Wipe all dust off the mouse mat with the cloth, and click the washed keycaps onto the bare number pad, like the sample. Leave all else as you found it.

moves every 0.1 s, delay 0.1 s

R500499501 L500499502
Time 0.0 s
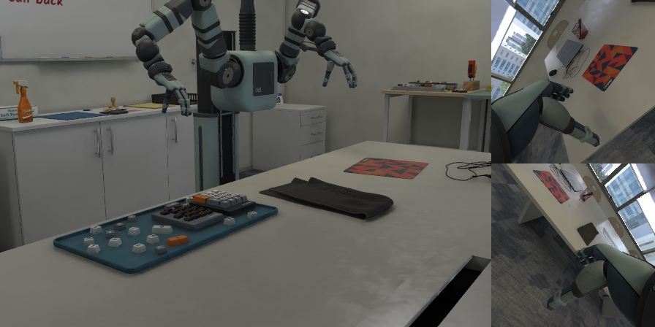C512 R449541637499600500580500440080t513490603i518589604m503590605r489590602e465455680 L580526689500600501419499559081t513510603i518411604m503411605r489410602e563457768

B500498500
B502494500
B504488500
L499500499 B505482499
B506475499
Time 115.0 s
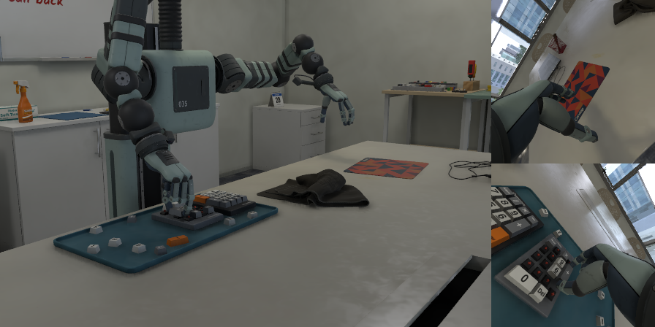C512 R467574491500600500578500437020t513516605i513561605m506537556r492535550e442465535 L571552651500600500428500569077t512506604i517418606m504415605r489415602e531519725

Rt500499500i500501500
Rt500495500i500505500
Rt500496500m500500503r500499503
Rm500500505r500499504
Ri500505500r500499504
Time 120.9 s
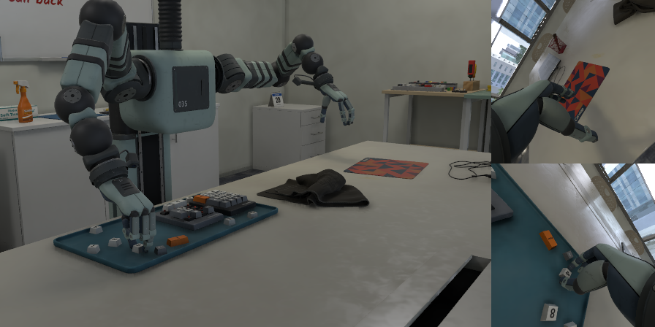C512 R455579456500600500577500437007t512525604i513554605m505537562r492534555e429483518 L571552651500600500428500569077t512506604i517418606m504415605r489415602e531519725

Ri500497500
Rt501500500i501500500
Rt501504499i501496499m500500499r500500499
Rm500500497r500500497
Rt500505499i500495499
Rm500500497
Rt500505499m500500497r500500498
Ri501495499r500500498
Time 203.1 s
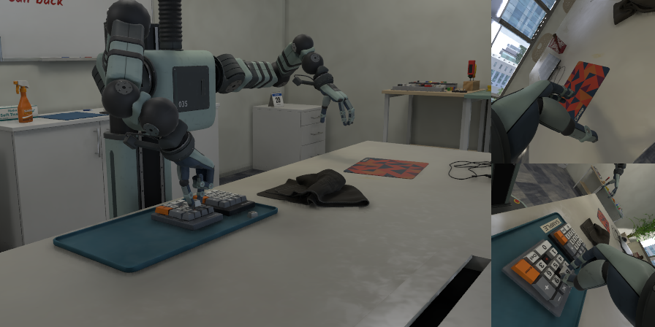C512 R475571497500600500562500579003t513529605i513553606m506537556r491535550e441484521 L571552651500600500428500569077t512506604i517418606m504415605r489415602e531519726

hold
hold
R498502502500499500500
R498504503
R499504503500499500500
R499503501
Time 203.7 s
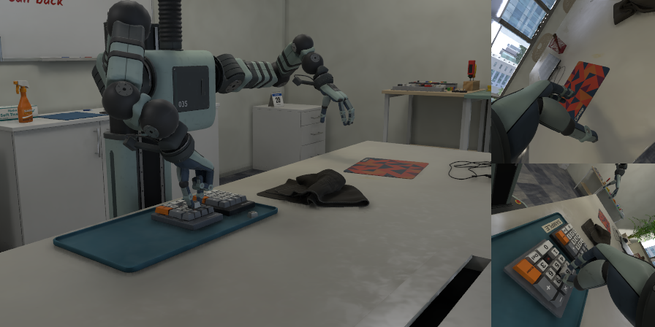C512 R475572497500600500561500579003t513529605i513553606m506537556r491535550e442485521 L571552651500600500428500569077t512506604i517418606m504415605r489415602e531519726

hold
hold
hold
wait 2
Rt500504499i500496499
Rt500501500i500499500
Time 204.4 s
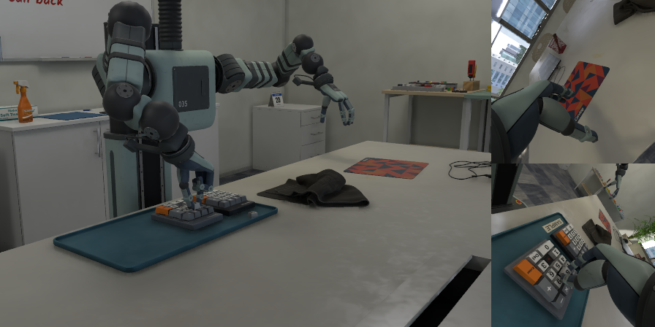C512 R475573498500600500560500580003t513529605i513552606m506537556r491535550e442485520 L571552651500600500428500569077t512506604i517418606m504415605r489415602e531519725

Rt500499500i500501500
hold
Rt500499500i500502500
hold
Rt500495500i499506500
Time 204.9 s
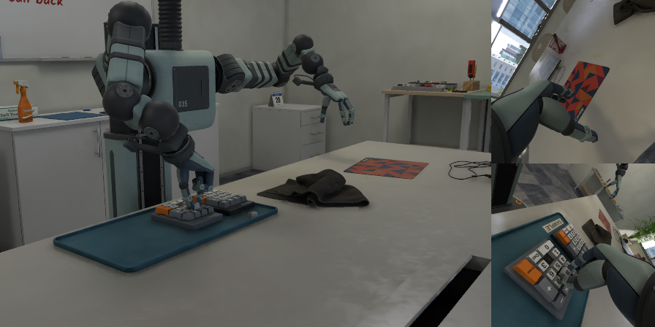C512 R475573498500600500560500580005t513527605i513553606m506537556r491535550e442485520 L571552651500600500428500569077t512506604i517418606m504415605r489415602e531519725

Rt500492499i499508499m500499503r500499503
Rt500491499r500499504
Ri500506499m500499504r500499504
Rt500495499i500503499m500499503r500500503
Rr500500502
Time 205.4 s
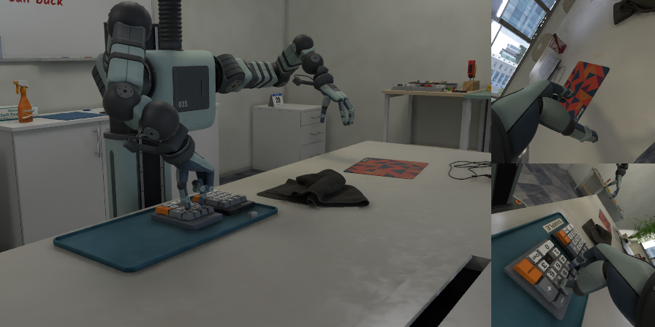C512 R475573498500600500560500580016t513520604i512560605m506536559r491534553e442485520 L571552651500600500428500569077t512506604i517418606m504415605r489415602e531519725

Rt500499500i500499500m500501502
Rt500500501
Rt501502501i501498501
Ri501497501
Rt500503500
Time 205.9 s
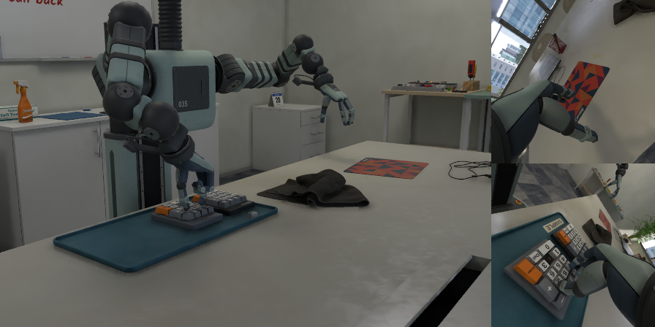C512 R475573498500600500560500580018t512518604i512560605m506537562r491534555e442485520 L571552651500600500428500569077t512506604i517418606m504415605r489415602e531519725

Rt500503500i500497500
hold
hold
R499499500i500498500
R499496500
R506494502500503500500i500499500
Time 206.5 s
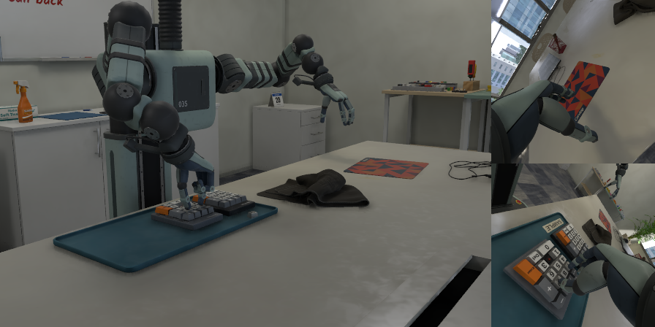C512 R475573498500600500561500580013t513521604i513557605m506537562r491534555e442485520 L571552651500600500428500569077t512506604i517418606m504415605r489415602e531519726

R518494504500507500500i500501500
R532496506500512500500
R544497508500517500500
R547498508500519500500
R542500507500517500500
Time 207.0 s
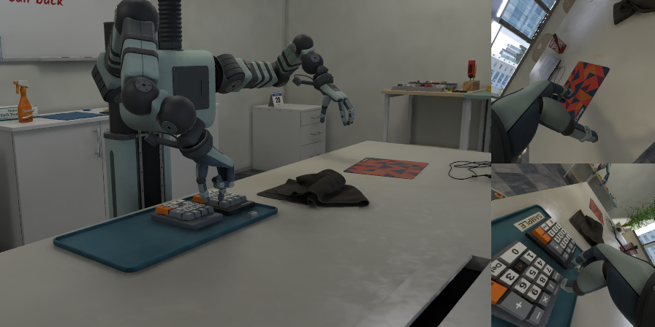C512 R488571500500600500573500568013t513521604i513557605m506537562r491534555e446482524 L571552651500600500428500569077t512506604i517418606m504415605r489415602e531519725

R532502506500513500500
R522503504499509499500
R512503503499506499500
R504501502
hold
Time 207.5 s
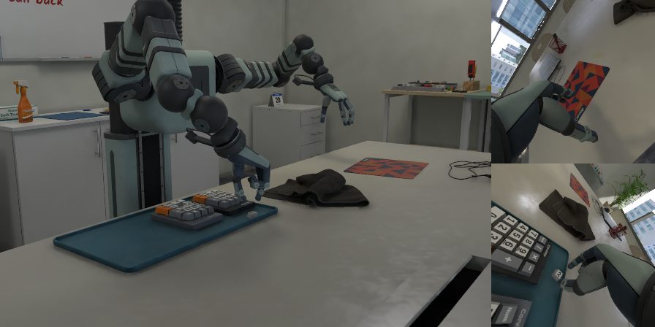C512 R504572502500600500586500550013t513521604i513557605m506537562r491534555e453481528 L571552651500600500428500569077t512506604i517418606m504415605r489415602e531519726

hold
hold
hold
R501507501500501500500
R502515501500502500500
R501517501
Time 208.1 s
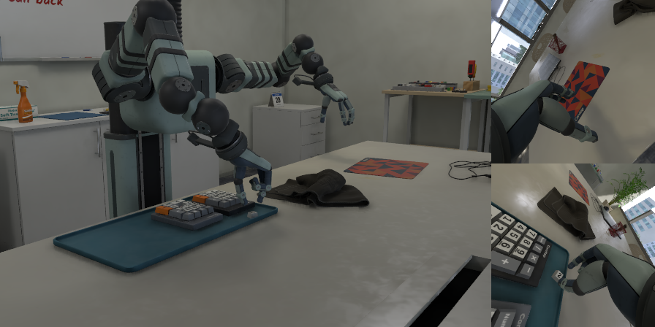C512 R505574503500600500587500549013t513521604i513557605m506537562r491534555e453482528 L571552652500600500428500569077t512506604i517418606m504415605r489415602e531519726

R499514500
R499509500
R499505500
R499502501
hold
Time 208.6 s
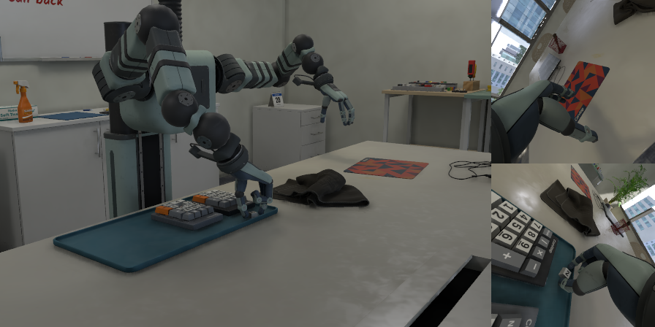C512 R505580503500600500587500549013t513521604i513557605m506537562r491534555e455486526 L571552651500600500428500569077t512506604i517418606m504415605r489415602e531519726

hold
R499500500
Ri499500500
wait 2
Rt500503500i500497500
Rt500505500i501495500
Ri501494500
Rt500504500i501494500
Rt500504500i501493500
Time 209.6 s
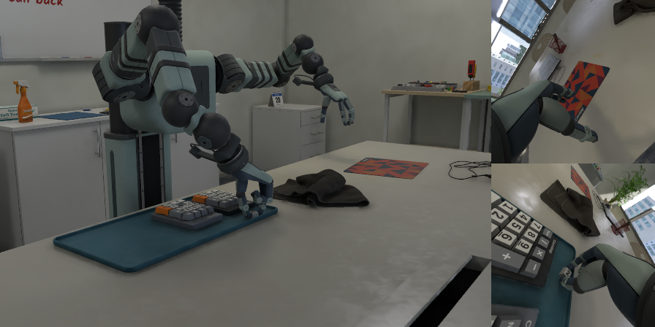C512 R505579503500600500587500549007t513526604i513554606m506537562r491534555e455486526 L571552652500600500428500569077t512506604i517418606m504415605r489415602e531519726

Rt500504500i501493499
Rt499500500i500495499
Rt500505498i501493497r500500499
Rt501506498i501493498m500500497r500500497
Rt501508498i501493498
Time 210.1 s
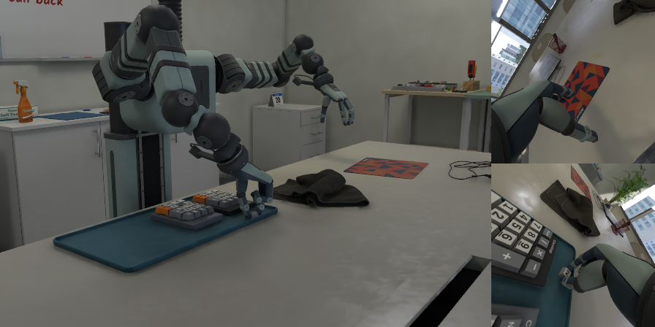C512 R505579503500600500587500549005t513526605i513551606m506537562r491534555e455486526 L571552652500600500428500569077t512506604i517418606m504415605r489415602e531519726

hold
Rt501507498m500500497r500500498
Rr500500498
R499499500
R499495500
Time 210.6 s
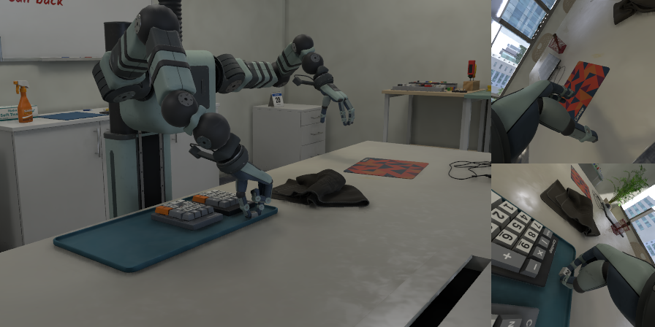C512 R505579503500600500587500549004t513527604i513551606m506537557r491534551e455486526 L571552652500600500428500569077t512506604i517418606m504415605r489415602e531519726

R498488501500501500500i501492498m500500499r500501499
R496478501500503500500
R486475501500511500500
R471479502500524500500
R460486502500535500500
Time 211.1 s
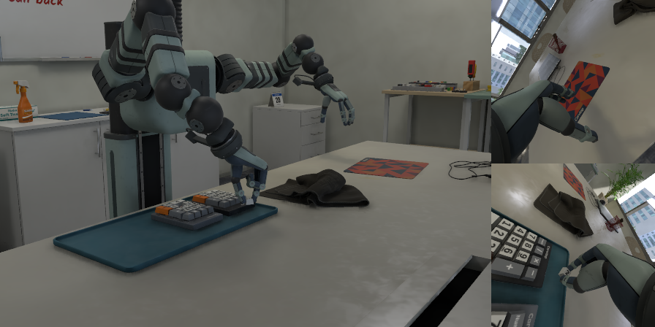C512 R501571503500600500593500538004t513527604i513550606m506537556r491535550e453479529 L571552651500600500428500569077t512506604i517418606m504415605r489415602e531519726

R456495502500539500500e485469519
R455501502501539501500e489477516
R455504502501539501500
R459505502500536500500
R465505502500531500500
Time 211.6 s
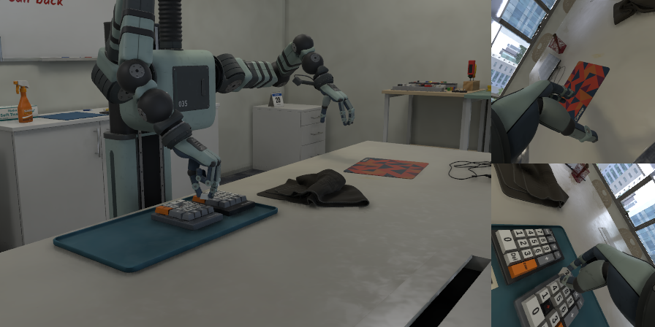C512 R478570504500600500595500468004t513527604i513550606m506537556r491535550e444463538 L571552651500600500428500569077t512506604i517418606m504415605r489415602e531518726

R473504501500524501500
R481503501500516501500
R488502500500509500500
R494500500500504500500
hold
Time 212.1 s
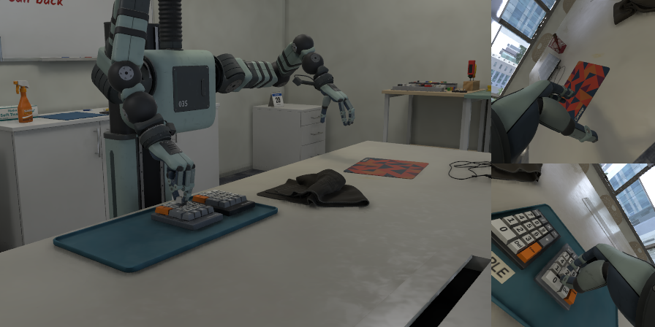C512 R467571504500600500579500439004t513527604i513550606m506537556r491535550e443460541 L571552651500600500428500569077t512506604i517418606m504415605r489415602e531518725

hold
hold
R500500500
hold
hold
hold
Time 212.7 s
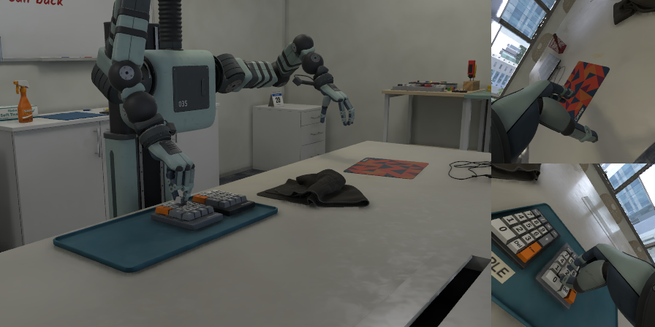C512 R468571504500600500579500438004t513527604i513550606m506537556r491535550e443460541 L571552651500600500428500569077t512506604i517418606m504415605r489415602e531518725

R499501499
R500503497500499500500
R500504497
R499503499
hold
hold
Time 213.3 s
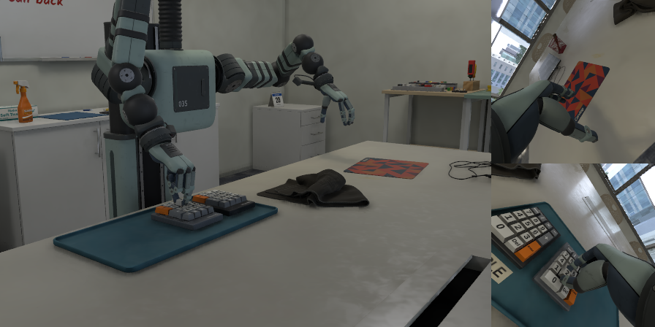C512 R468572503500600500579500439004t513527604i513550606m506537556r491535550e443461540 L571552651500600500428500569077t512506604i517418606m504415605r489415602e531518726

R499502500500500500500
hold
hold
Rt501505499i501495499
Rt500502500i500498500
Rt500499500i500501500
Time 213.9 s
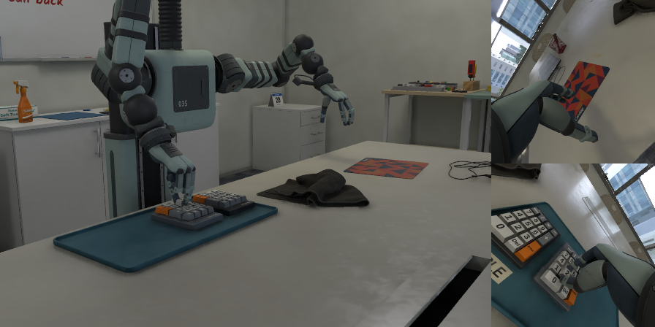C512 R468572503500600500579500439004t513526604i513550606m506537556r491535550e443461540 L571552652500600500428500569077t512506604i517418606m504415605r489415602e531518725

hold
Ri500502500
Rt500500499i500502500
Rt500498500i499505500
Rt500494500i499510500m500500502r500499502
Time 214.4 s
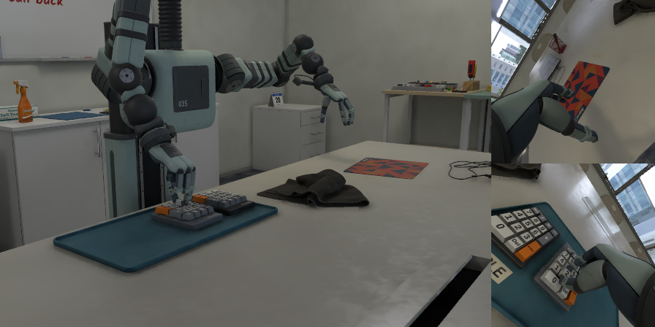C512 R468572503500600500579500439007t513524605i513550606m506537556r491535550e443461540 L571552652500600500428500569077t512506604i517418606m504415605r489415602e531518725

Ri499511500m500499503r500499503
Rt500496500i499510500m500499503r500499504
R498500500t500499500i500507500m500499503r500500503
R498498500r500500503
R498495500500499500500t500501500i500502500m499501503
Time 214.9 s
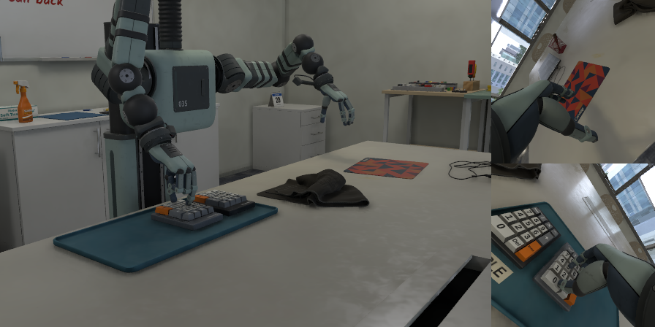C512 R468572503500600500579500439017t513519604i512560605m506536559r491534554e443461540 L571552652500600500428500569077t512506604i517418606m504415605r489415602e531518725

R497495500500491500500t500502500i500497500
R495496500500482499500t500502500i500496500
R492496499499472495500i500496500
R490496498499464491500i500497500
R489498497501461489500
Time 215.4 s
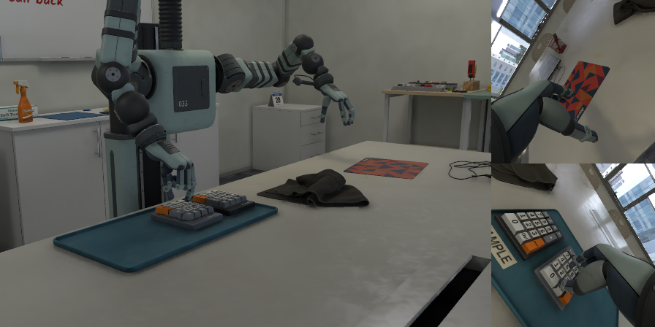C512 R466570503502600500592498460015t513521605i513559605m505537562r491534556e435462536 L571552652500600500428500569077t512506604i517418606m504415605r489415602e531518726

R489499497502461488500
R490499498503466489500
R492499498504472490500
R494500499505479490500
R495501499505486491500
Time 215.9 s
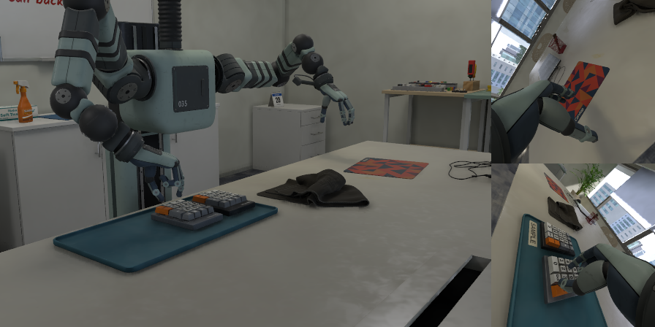C512 R462570502519598510595479523014t513521605i513558605m505537562r491534556e419475522 L571552651500600500428500569077t512506604i517418606m504415605r489415602e531518726

R497500500504493495500
hold
hold
hold
R499500501
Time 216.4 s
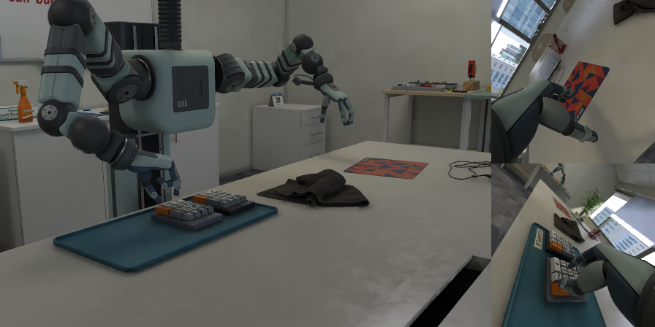C512 R461570502525595519589470534014t513521605i513558605m505537562r491534556e414482518 L570552651500600500428500569077t512506604i517418606m504415605r489415602e531518726

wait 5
R500499501
hold
hold
hold
Rt504502500i500503500m500500501
Rt523512498i500518500m500502515r500499505
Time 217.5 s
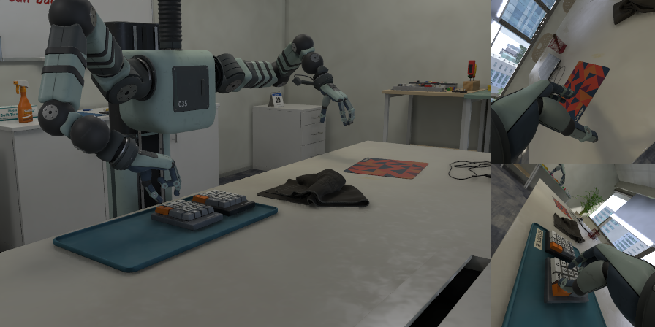C512 R461570502525595519590470533014t513521605i513558605m505537562r491534556e414481518 L571552651500600500428500569077t512506604i517418606m504415605r489415602e531518725

Rt539528488i502542493m498522538r499505526
Rt539543474i506552482m497566537r496539544
Rt519551464i507541479m499584513r494583525
Rt497544466i508523483m501571486r494578504
Rt490526480r499548485
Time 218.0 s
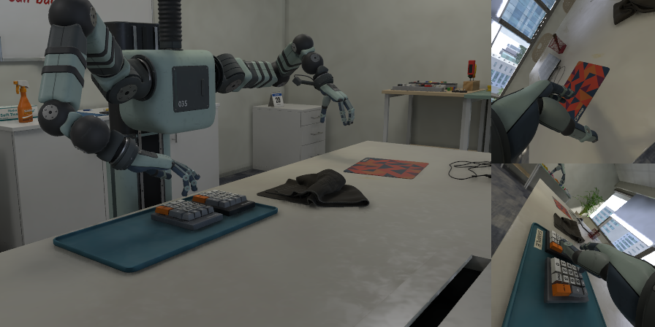C512 R461570502525595519590470533028t560569575i518613589m502607602r486589602e414481518 L571552651500600500428500569077t512506604i517418606m504415605r489415602e531518725

Rt492509494i502501500m501511490r500513490
Rt497495505i495482515m500484511r501496503
Rt494482511i492454524m499443517r502464514
Rt485471511i493433519m501416491r505428498
Rt475463502i498442507m502431465r505428467
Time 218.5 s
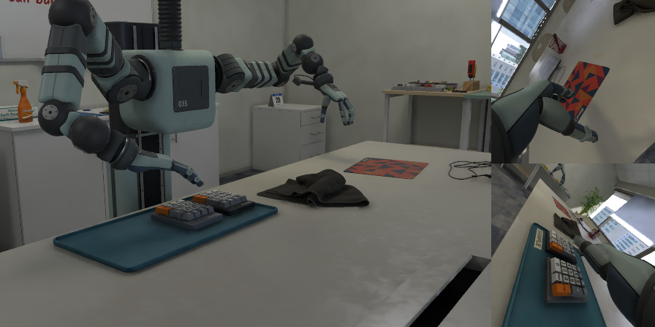C512 R461570502525595519589470533002t546576572i515590604m502590606r487594599e414481518 L571552651500600500428500569077t512506604i517418606m504415605r489415602e531518725

Rt475467495i500466499m504465459r504455458
Rt483480494r501486471
Rt491489498i500494498m500498492r501498491
Rt497497498i500497499m500499497r500499495
R499501501t499499499r500500496
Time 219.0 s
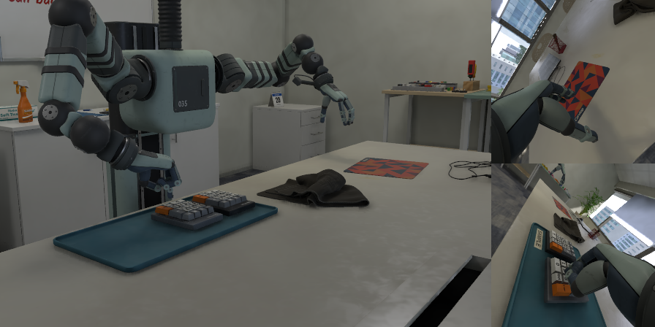C512 R461570502525595519590470533000t520539569i514542605m505537563r492533560e414481518 L571552651500600500428500569077t512506604i517418606m504415605r489415602e531518725

R498504501t498498498i500499500
R498508501r500501498
R498510501t499499499
R498512501
R497514501i500499500
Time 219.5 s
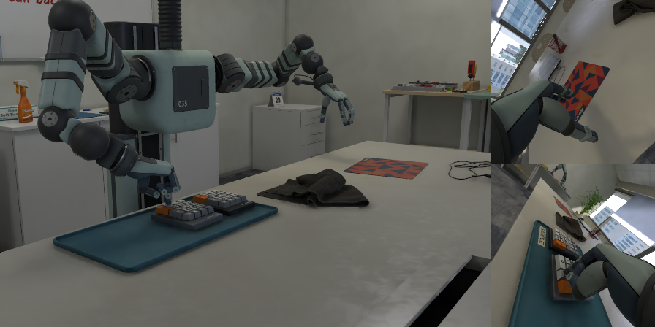C512 R460574503525595519589470533000t518537568i514541605m505536562r492534555e415484517 L571552651500600500428500569077t512506604i517418606m504415605r489415602e531518725

R497514501
R496513500500501501500
R497507500
R499497500i500498499
R503490503
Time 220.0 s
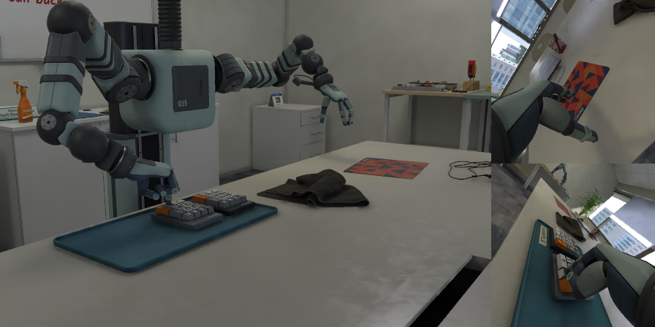C512 R460574503526595518589469533000t518537568i514542605m505536562r492534555e414485516 L571552652500600500428500569077t512506604i517418606m504415605r489415602e531518725

R507489508i501497499
R509493513i500499500
R510498515
R507503511i500501500
R503509506
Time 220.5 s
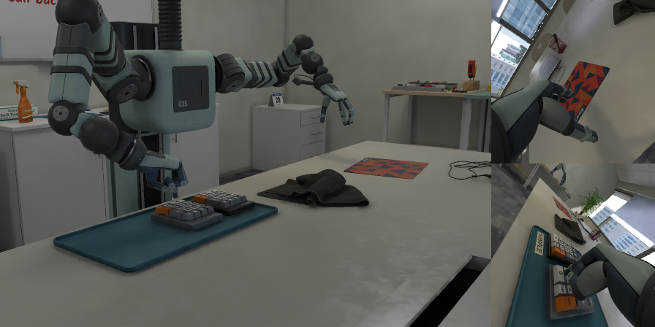C512 R464571507525595518589470533000t518537568i515539604m505536562r492534555e418480519 L571552651500600500428500569077t512506604i517418606m504415605r489415602e531518725

R499512501
R496514500
R496513500
R496513500
R497507500i499502501
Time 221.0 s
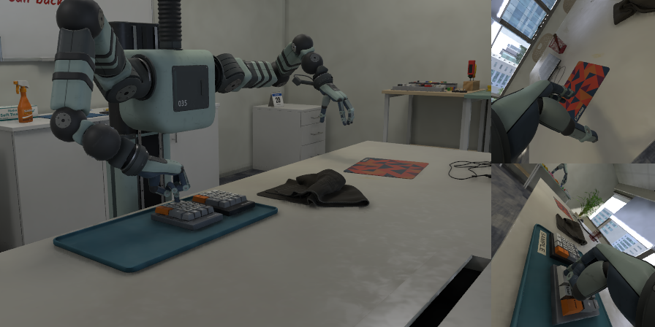C512 R465574508527595518589469534000t518537567i515539604m505536562r492534555e418483517 L570552652500600499428501569077t512506604i517418606m504415605r489415602e531518725

R499497500
R506491499i499502501
R515491497i500501500
R515497497
R508506499i500499500
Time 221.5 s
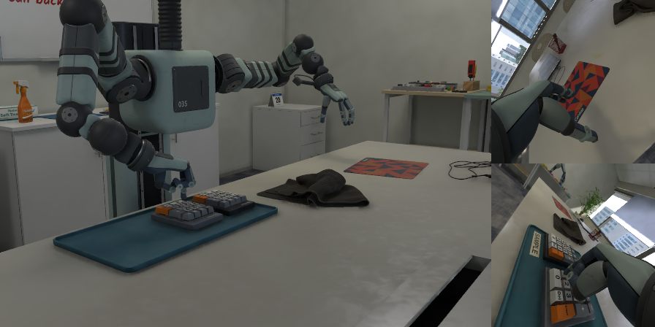C512 R469572507525595518589470533000t518537567i514541605m505536562r492534555e420480519 L571552651500600500428500569077t512506604i517418606m504415605r489415602e531518725

R501511500i500499500
R497514500
R496514500i500499500
hold
R497507500
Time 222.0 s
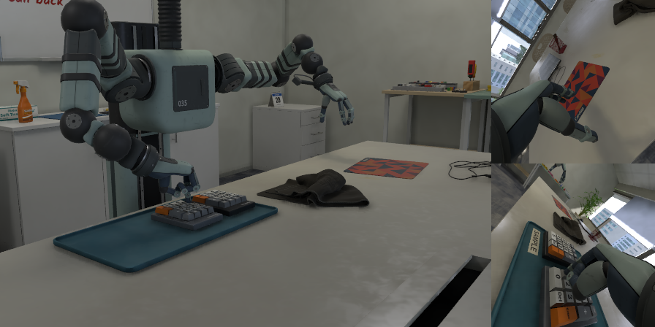C512 R470574507527595518589468534000t518537567i514541605m505536562r492534555e421484517 L570552652500600499428501569077t512506604i517418606m504415605r489415602e531518725

R498496500
R496491496
R491491489i500498499
R489498489i500501500
R493506494
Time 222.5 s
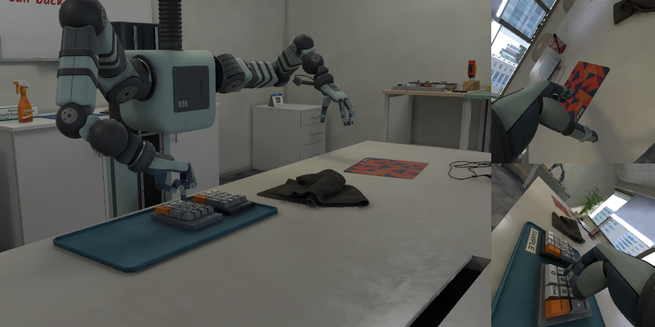C512 R468572504525595518589470533000t518537567i515538604m505536562r492534555e419482518 L571552651500600500428500569077t512506604i517418606m504415605r489415602e531518725

R497511499i500501501
R498514501
R497514501i500502501
hold
R497508500
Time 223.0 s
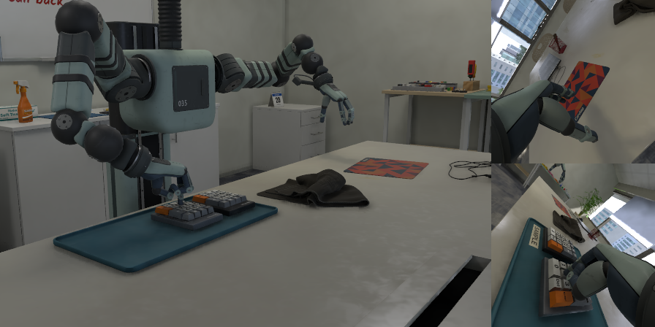C512 R467574503527595518589469534000t518537567i515539604m505536562r492534555e418485516 L570552652500600499428501569077t512506604i517418606m504415605r489415602e531518725

R499497500i499502501
R498492497
R493491490
R489498489i500499500
R492506494
